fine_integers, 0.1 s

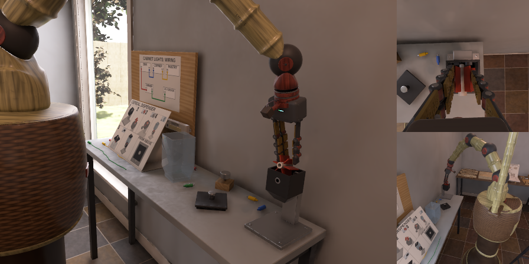R 774 -185 244, 24 11 -96, 39 -92 0, 31. Camera 282 -881 511, 28 93 -25, 96 -28 5
77360,-18521,24423,-29985,-6036,-4036,3129

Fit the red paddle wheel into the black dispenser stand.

77372,-18509,24139,-29996,-6031,-3992,2816
